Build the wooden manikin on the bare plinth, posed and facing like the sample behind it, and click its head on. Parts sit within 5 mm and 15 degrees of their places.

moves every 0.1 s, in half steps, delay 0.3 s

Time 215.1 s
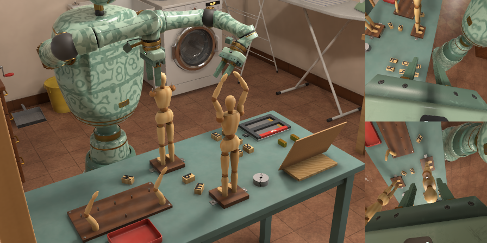C528 R470670631500600502451498587052e403623606 L534696700442571460446503584041e531654785

R506566429
R506566429499500498497
R507568431
R507568431
R507566431497500499500
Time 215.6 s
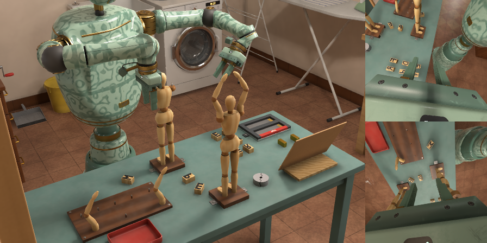C528 R468685611499600502451498587049e398632600 L534696700442571460446503584041e531654785

R507566431497500499497
R507566431
R507566431
R507560435498500497500
R507552445
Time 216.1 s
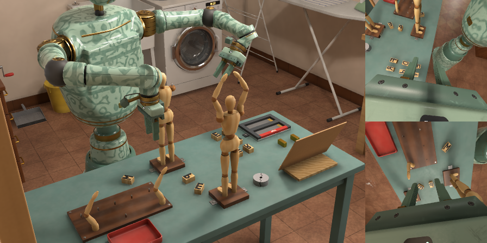C528 R470705591499600501451499587043e399643599 L534696700442571460446503584041e531654785

R503536462
R503522479
R503510491
hold
hold
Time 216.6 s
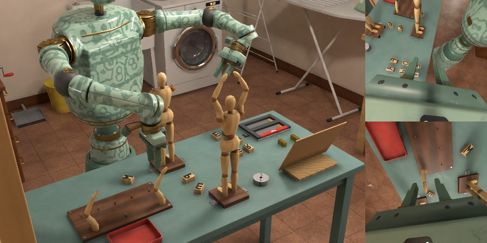C528 R471720575500600501451499587043e405652600 L534696700442571460446503584041e531654785

hold
hold
R498508501
R500520500
R500540500
R501558502500498500500
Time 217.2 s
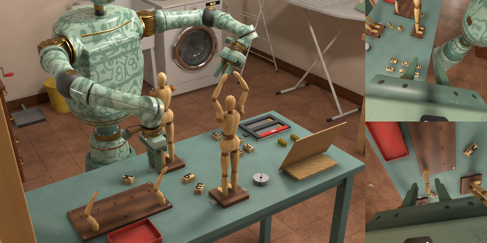C528 R471722574500600500451500587043e406653600 L534696700442571460446503584041e531654785

R500564500
R498562501
R498550501
R500536500
R500524500
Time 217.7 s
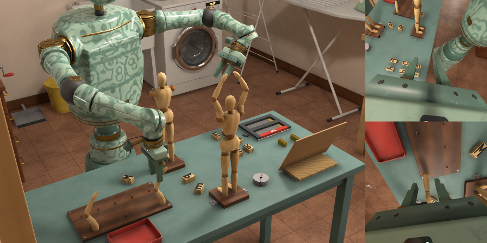C528 R471734574500600500451500587043e408660602 L534696700442571460446503584041e531654785

R500516500
R498508501
hold
hold
R500498500500500500460
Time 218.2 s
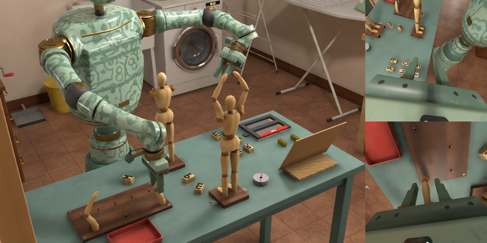C528 R471743574500600500450500587043e410666604 L534696700442571460446503584041e531654785

R500498500500500500460
R498498501500500500460
R498498501
hold
R500500500500500500460
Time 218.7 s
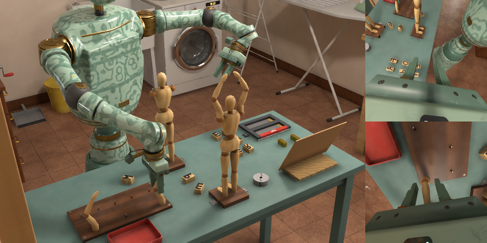C528 R471744574500600500450500587043e410666604 L534696700442571460446503584041e531654785

R500500500500500500483
hold
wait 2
R499488503
R499474503
R498456504
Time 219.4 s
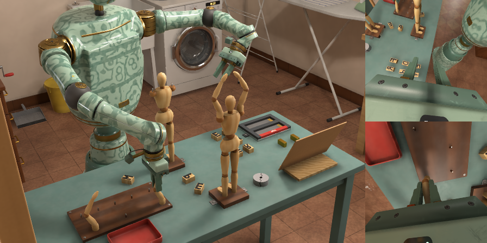C528 R471744574500600500450500587016e410666604 L534696700442571460446503584041e531654785

R498440508
R497426521
R495416537
R493412548
R495414554
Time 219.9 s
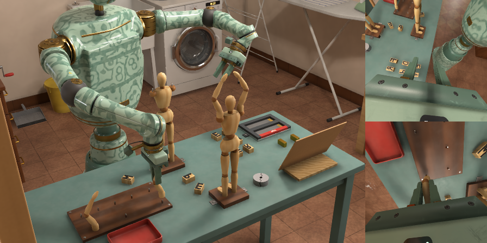C528 R471735575501600500451500587016e407661602 L534696700442571460446503584041e531654785

R494414557
R494414557
R493414555
R494414557
R496414555
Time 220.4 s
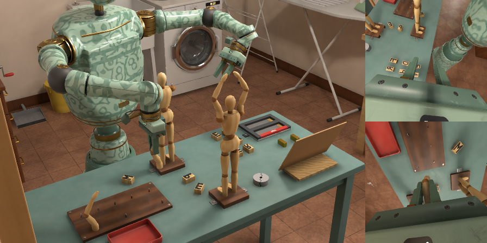C528 R471714586501600500450501587016e400646598 L534696700442571460446503584041e531654785

R496414555
R495414558
R494414557
R494414557
R496416555
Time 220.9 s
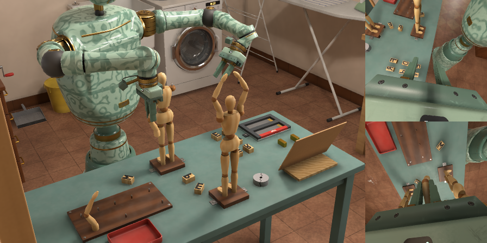C528 R469688602501600500451500587016e397633600 L534696700442571460446503584041e531654785

R496416555
R495416554
R494422552
R494432545
R497450531
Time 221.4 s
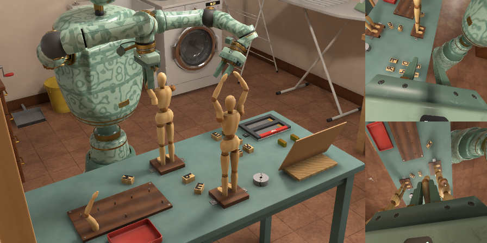C528 R468664618501600500451500587016e398619605 L534696700442571460446503584041e531654785

R498470518
R498486508
R499496503
hold
hold
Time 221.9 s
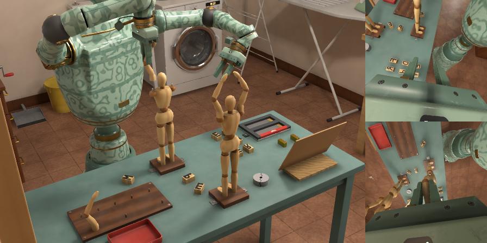C528 R467649628500600500450500587016e399610611 L534696700442571460446503584041e531654785

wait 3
R496512505
R494524509
R494530509503500501500
R494530509
R496526505
